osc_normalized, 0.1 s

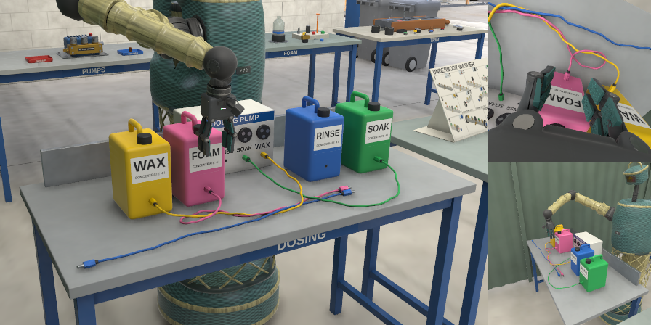R 711 -396 201, -10 0 -99, -1 -100 0, 60. Base. Camera 2029 -1114 719, -80 49 -35, 52 85 1

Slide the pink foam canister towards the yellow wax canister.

[-0.019, 0.001, 0.137, 0.000, 0.000, 0.000, -0.08, 0.000, 0.000, 0.000]
